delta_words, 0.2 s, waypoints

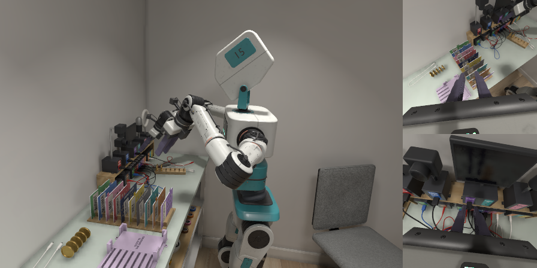R -325 588 1580, -58 81 11, 18 0 98, 23. L -137 397 1053, -47 82 33, 58 0 81, 30. Base. Camera 767, 2 29 96, 100 -5 0

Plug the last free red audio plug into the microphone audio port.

R right 28 up 11 away 5 tipnear 1 cw 5 tipright 2 open 10 L right 0
